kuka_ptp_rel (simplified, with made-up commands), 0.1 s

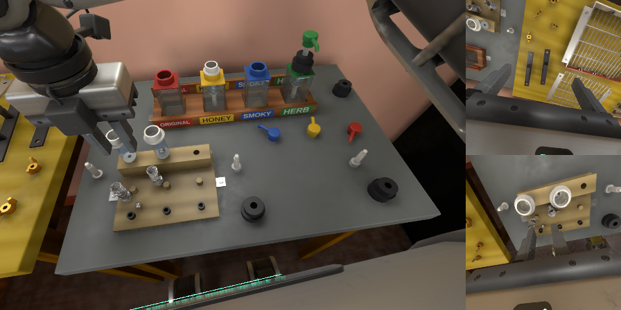R joints 106 -7 -95 88 106 -84 97, 335 120 948, 0 0 -100, -6 -100 0, 28. L joints -24 127 36 89 123 -97 20, 412 372 1107, 0 0 -100, 0 100 0, 110. Torso joints 349. Base. Head -11 56. Camera 109 -14 1210, 55 -11 -83, -20 -98 0

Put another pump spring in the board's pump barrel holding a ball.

R: PTP_REL {A1 -1.32, A2 -2.24, A3 -1.01, A4 -1.49, A5 -1.07, A6 1.02, A7 0.66}
